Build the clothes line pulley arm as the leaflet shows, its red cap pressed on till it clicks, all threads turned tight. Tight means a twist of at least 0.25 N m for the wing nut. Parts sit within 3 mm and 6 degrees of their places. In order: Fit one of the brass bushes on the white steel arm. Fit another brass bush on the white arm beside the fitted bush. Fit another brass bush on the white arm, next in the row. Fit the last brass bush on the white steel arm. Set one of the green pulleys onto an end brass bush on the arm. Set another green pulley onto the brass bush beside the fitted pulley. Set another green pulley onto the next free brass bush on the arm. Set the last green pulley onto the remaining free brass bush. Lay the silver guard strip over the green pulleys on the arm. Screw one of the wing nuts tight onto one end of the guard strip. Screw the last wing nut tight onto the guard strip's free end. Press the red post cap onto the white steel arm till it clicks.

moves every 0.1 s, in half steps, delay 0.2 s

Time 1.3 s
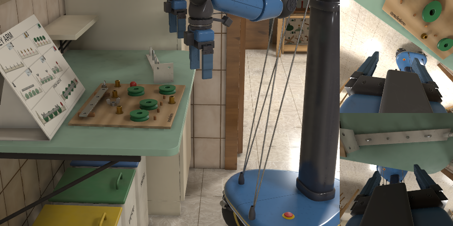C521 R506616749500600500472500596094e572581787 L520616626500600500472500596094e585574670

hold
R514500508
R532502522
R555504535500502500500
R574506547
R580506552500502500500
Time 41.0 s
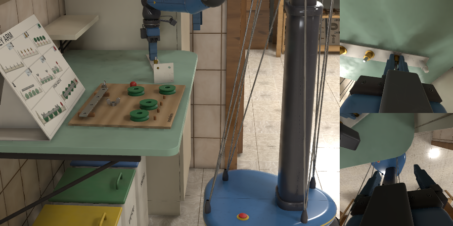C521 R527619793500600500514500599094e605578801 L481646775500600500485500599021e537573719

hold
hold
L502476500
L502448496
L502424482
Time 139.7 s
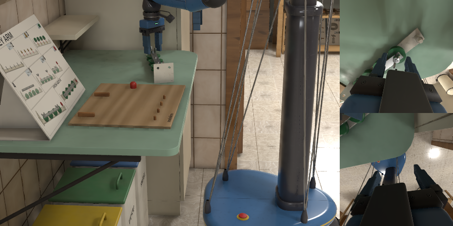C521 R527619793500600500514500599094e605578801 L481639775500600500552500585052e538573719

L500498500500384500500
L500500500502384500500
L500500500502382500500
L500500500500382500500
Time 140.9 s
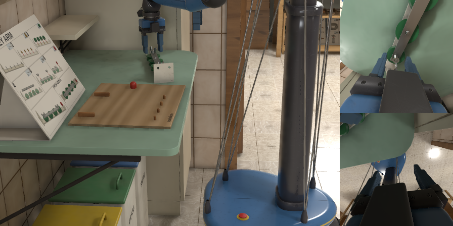C521 R527619793500600500514500599094e605578801 L481639775500600500412500452052e538573719

hold
L500500500500500500469
hold
hold
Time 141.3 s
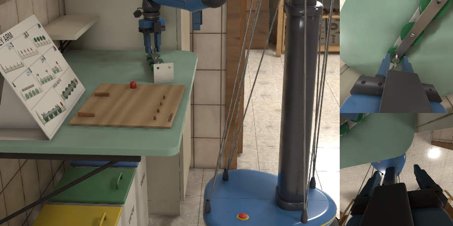C521 R527619793500600500514500599094e605578801 L481639775500600500414500448020e538573719

hold
hold
L500498500500550500500
L500500500500600500500
L500500500500616500500
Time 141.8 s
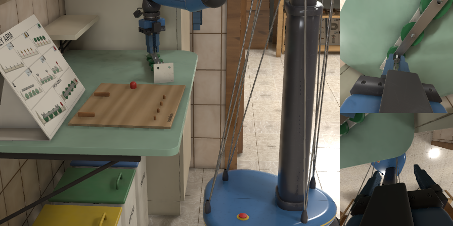C521 R527619793500600500514500599094e605578801 L481639775500600500407500462018e538573719

L500500500500618500500
L500500500500616500500
L500500500500616500500
L500500500500618500500
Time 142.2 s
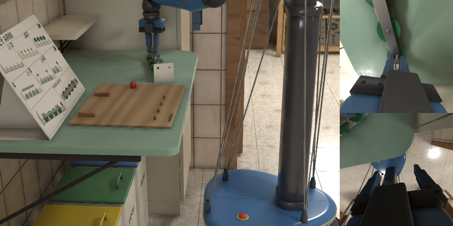C521 R527619793500600500514500599094e605578801 L481639775500600500412500548018e537573719

L500500500500618500500
L500500500500618500500
L500500500500618500500
L500500500500618500500
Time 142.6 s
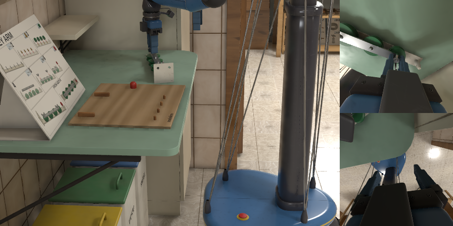C521 R527619793500600500514500599094e605578801 L481639775500600500495500600018e538573719

L500500500500616500500
L500500500500616500500
L500500500500616500500
L500500500500618500500
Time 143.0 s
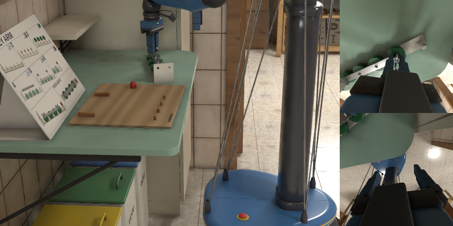C521 R527619793500600500514500599094e605578801 L481639775500600500567500574018e538573719

L500500500500618500500
L500500500500618500500
L500500500500618500500
L500500500500618500500
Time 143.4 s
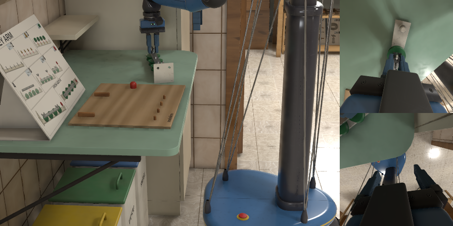C521 R527619793500600500514500599094e605578801 L481639775500600500600500494018e538574718

L500500500500618500500
L500500500500616500500
L500500500500616500500
L500500500500618500500
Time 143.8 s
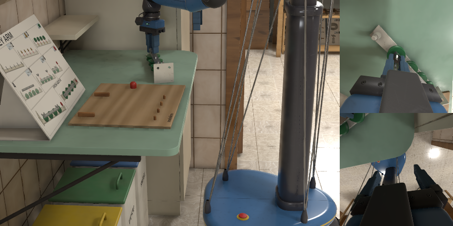C521 R527619793500600500514500599094e605578801 L481639775500600500557500418018e538574718

L500500500500618500500
L500500500500616500500
L500500500500608500534
L500500500500568500500
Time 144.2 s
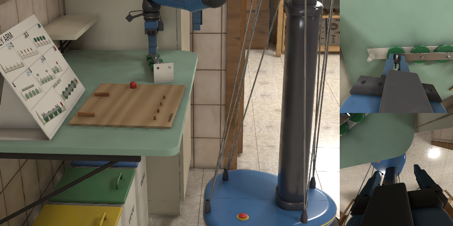C521 R527619793500600500514500599094e605578801 L481639775500600500471500404018e538573719

L500500500500524500500
hold
hold
hold
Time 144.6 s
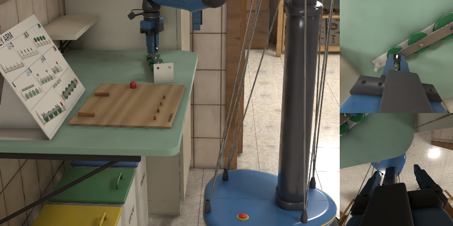C521 R527619793500600500514500599094e605578801 L481639775500600500444500417029e538573719

hold
hold
L500498500500492500500
L500498500500450500500
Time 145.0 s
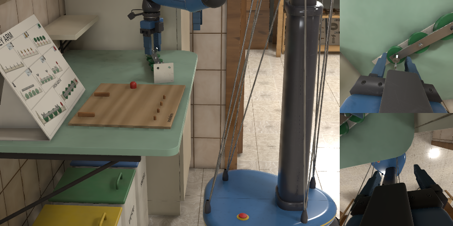C521 R527619793500600500514500599094e605578801 L481639775500600500445500417052e537573719

L500500500500406500500
L502500500500388500500
L502500500500384500500
L500500500498384500500
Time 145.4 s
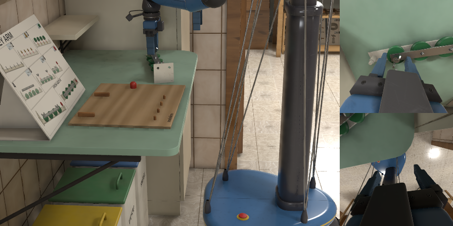C521 R527619793500600500514500599094e605578801 L481639775500600500500500400052e538573718

L500500500498384500500
L500498500500384500500
L500500498500382500500
L500500498500384500500
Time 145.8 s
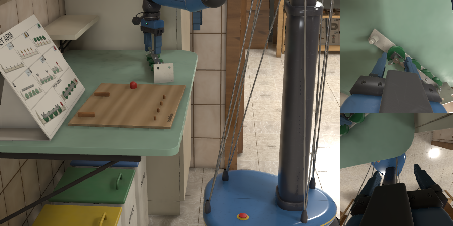C521 R527619793500600500514500599094e605578801 L482639775500600500578500438052e538573719

L500500500500384500500
L500500500500384500500
L500498500500384500500
L500498500500384500500
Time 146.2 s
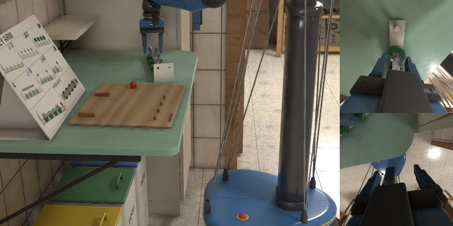C521 R527619793500600500514500599094e605578801 L481639775500600500598500522052e538573719

L500500500500384500500
L500500500500384500500
L500500500500392500460
L500500500500432500460
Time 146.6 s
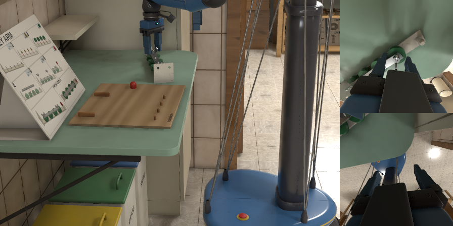C521 R527619793500600500514500599094e605578801 L481639775500600500544500590052e538573719

L500500500500476500460
hold
L502498500500502500466
hold
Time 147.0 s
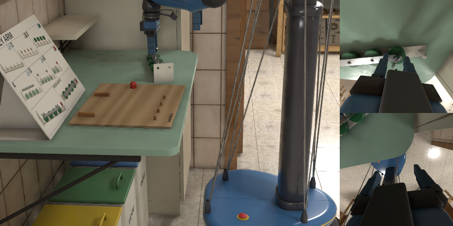C521 R527619793500600500514500599094e605578801 L481639775500600500515500599030e538573719

L500500500500500500500
hold
hold
hold
L500500500500550500500
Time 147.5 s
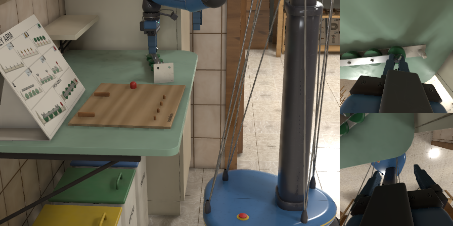C521 R527619793500600500514500599094e605578801 L481639775500600500515500599017e538573719

L500500500500600500500
L500500500500614500500
L500500500500616500500
L500500500500616500500
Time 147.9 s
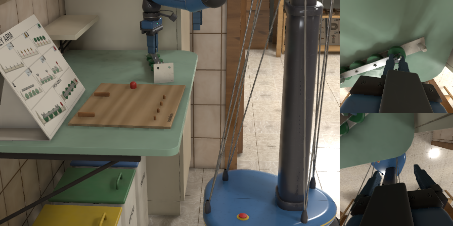C521 R527619793500600500514500599094e605578801 L481639775500600500560500580017e538573719

L500500500500616500500
L500500500500618500500
L500500500500618500500
L500500500500616500500
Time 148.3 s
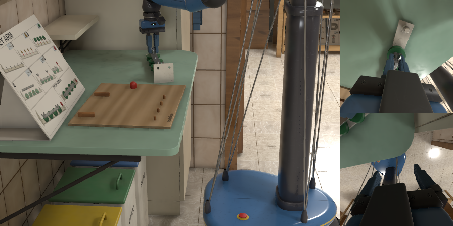C521 R527619793500600500514500599094e605578801 L481639775500600500600500504017e538573719

L500500500500616500500
L500500500500618500500
L500500500500618500500
L500500500500616500500
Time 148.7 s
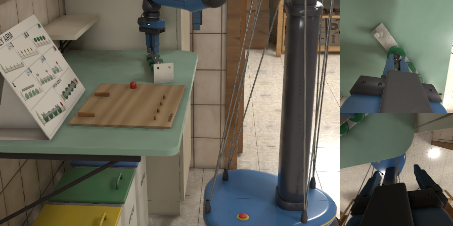C521 R527619793500600500514500599094e605578801 L482639775500600500565500424017e538573719

L500500500500616500500
L500500500500616500500
L500500500500610500535
L500500500500568500500
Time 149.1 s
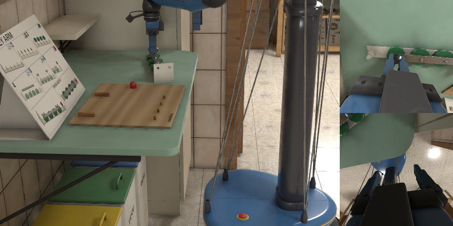C521 R527619793500600500514500599094e605578801 L482639775500600500482500402017e538573719

L500500500500522500500
hold
hold
hold
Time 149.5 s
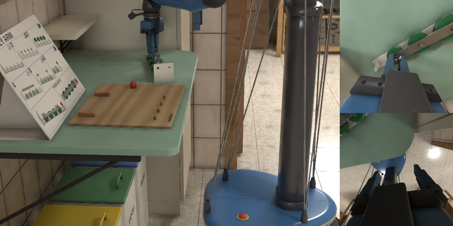C521 R527619793500600500514500599094e605578801 L482639775500600500444500417035e538573719

hold
hold
L500500500500492500500
L500500500500450500500
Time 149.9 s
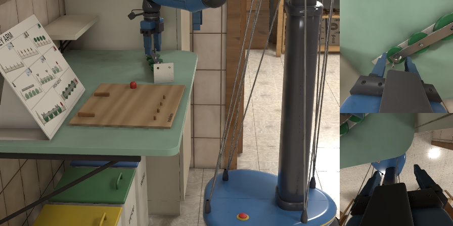C521 R527619793500600500514500599094e605578801 L481639775500600500444500417052e538573719

L500498500500406500500
L500498500500388500500
L500500500500384500500
L500500500500382500500
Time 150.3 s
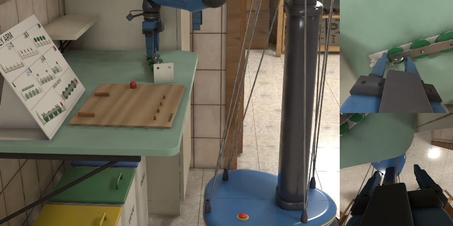C521 R527619793500600500514500599094e605578801 L481639775500600500500500400052e538573719

L500500500500382500500
L502500500500384500500
L502500500500384500500
L500500498500384500500
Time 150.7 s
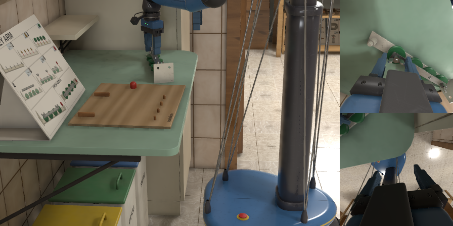C521 R527619793500600500514500599094e605578801 L481639775500600500571500430052e538573719

L500498500500384500500
L500498500500382500500
L500500500500382500500
L500500500500382500500
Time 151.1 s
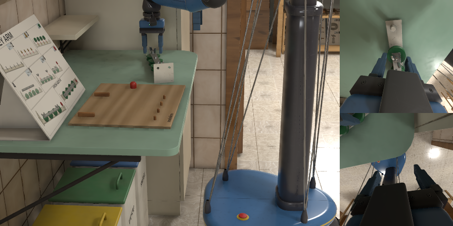C521 R527619793500600500514500599094e605578801 L482639775500600500599500512052e538573719

L500500500500384500500
L500500500500384500500
L500500500500382500500
L500498500500382500500
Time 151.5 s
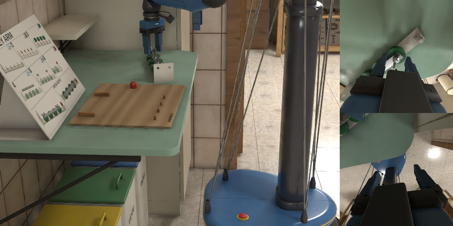C521 R527619793500600500514500599094e605578801 L482639775500600500552500585052e538573719

L500498500500382500500
L500500500500384500500
L500500500500384500500
L500500500500384500500
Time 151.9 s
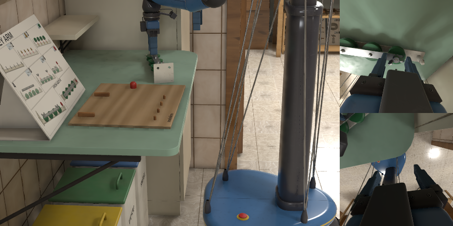C521 R527619793500600500514500599094e605578801 L481639775500600500455500589052e537573719

L500500500500382500500
L500500498500382502500
L502498500500382502500
L502500500500384500500
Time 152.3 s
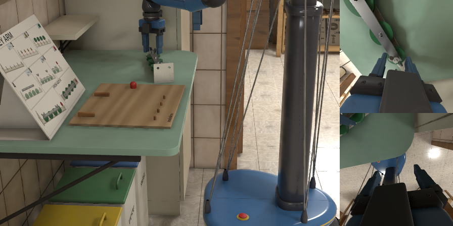C521 R527619793500600500514500599094e605578801 L481639775500600500405500531052e537573719

L500500500500392500460
L500500500500432500460
L500500500500476500460
hold
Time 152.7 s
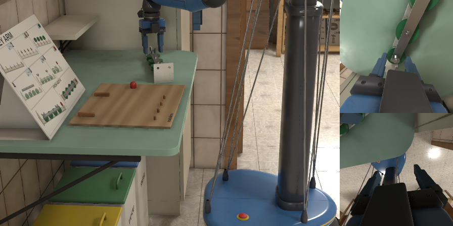C521 R527619793500600500514500599094e605578801 L482639775500600500412500452052e537573719

hold
L500498500500502500473
hold
hold
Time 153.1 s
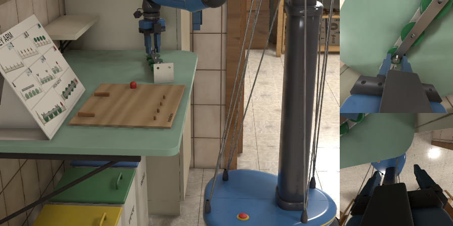C521 R527619793500600500514500599094e605578801 L481639775500600500414500448018e537573719

hold
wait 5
L500496500500550500500
L500496500500600500500
L500496500500614500500
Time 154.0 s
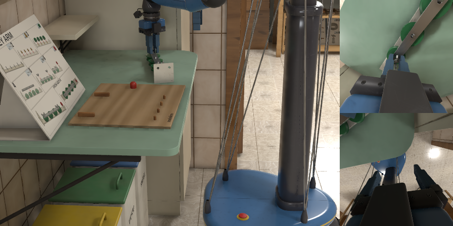C521 R527619793500600500514500599094e605578801 L481639775500600500407500463018e537573719

L500496500500616500500
L500496500500618500500
L500498500500618500500
L500498500500618500500
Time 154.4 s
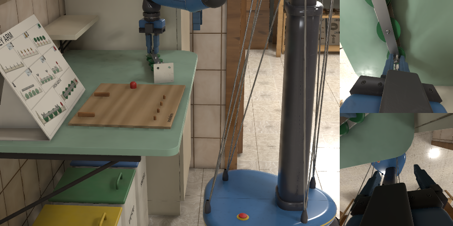C521 R527619793500600500514500599094e605578801 L481640775500600500413500549018e538573719

L500498500500616500500
L500498500500616498500
L500498500500618498500
L500498500500618500500
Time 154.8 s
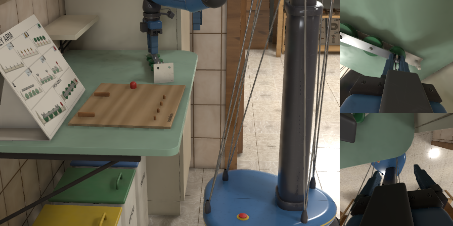C521 R527619793500600500514500599094e605578801 L481640775500600500483500599018e538573719

L500498500500618500500
L500498500500618500500
L500498500500616500500
L500498500500616500500
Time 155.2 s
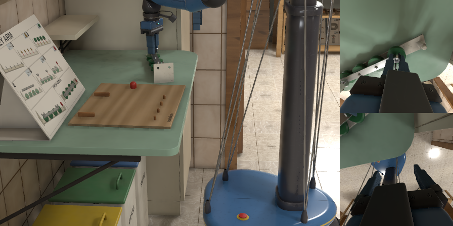C521 R527619793500600500514500599094e605578801 L481640775500600500567500574018e538573719

L500498500500618500500
L500498500500618500500
L500498500500618500500
L500498500500618500500
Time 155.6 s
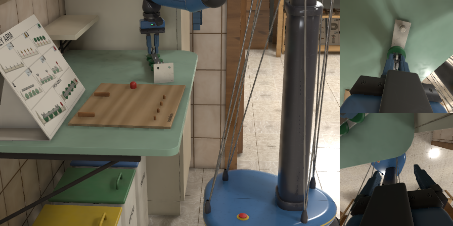C521 R527619793500600500514500599094e605578801 L481640775500600500600500494018e538573719

L500498500500616500500
L500498500500616500500
L500498500500618500500
L500498500500618500500
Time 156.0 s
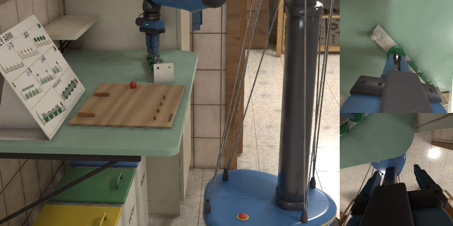C521 R527619793500600500514500599094e605578801 L481640775500600500557500418018e538573719

L500498500500616500500
L500498500500618500500
L500498500500610500534
L500498500498568500500
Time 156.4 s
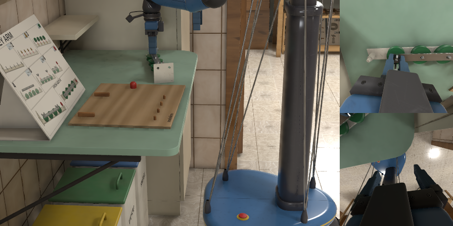C521 R527619793500600500514500599094e605578801 L481640775500600500471500404018e538574718

hold
hold
L500498498500500500500
hold
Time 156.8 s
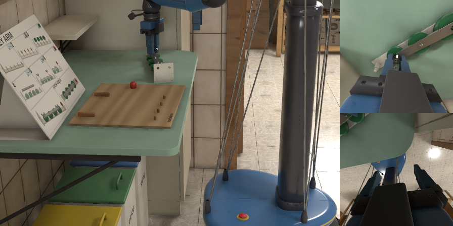C521 R527619793500600500514500599094e605578801 L481639775500600500444500417036e538573719

hold
hold
L502500500500492500500
L502500500500450500500
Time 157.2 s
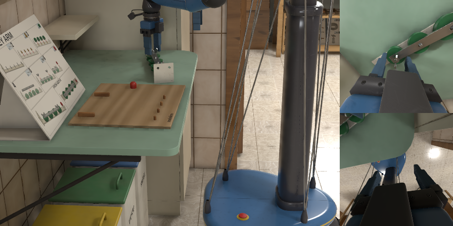C521 R527619793500600500514500599094e605578801 L481639775500600500444500417052e538573719

L500498500500406500500
L500498500500386500500
L500500500500382500500
L500500500500384500500
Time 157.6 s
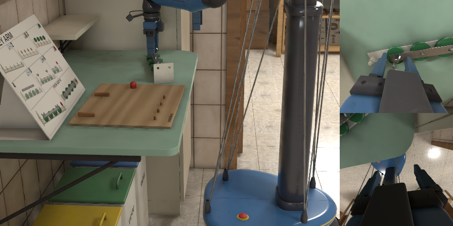C521 R527619793500600500514500599094e605578801 L482639775500600500501500400052e538573719

L500500500500384500500
L500500500500382500500
L500500500500382500500
L500498500500384500500
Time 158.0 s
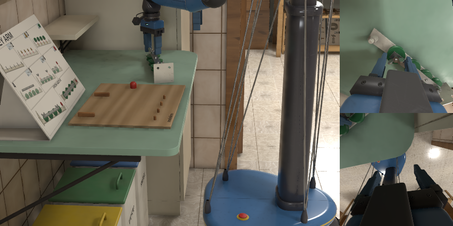C521 R527619793500600500514500599094e605578801 L481640775500600500579500438052e538573719

L500498500500384500500
L500500500500382500500
L500500500500382500500
L502500500500384500500
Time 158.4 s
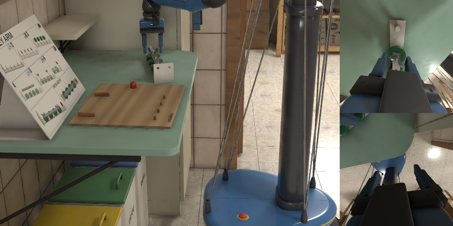C521 R527619793500600500514500599094e605578801 L481639775500600500594500534052e538573718

L502500500500384500500
L500500500500384500500
L500498500500382500500
L500498500500384500500
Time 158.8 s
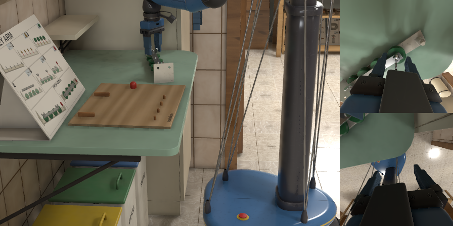C521 R527619793500600500514500599094e605578801 L482640775500600500542500591052e538574718

L500500500500384500500
L500500500500382500500
L500500500500382500500
L500500500500384500500
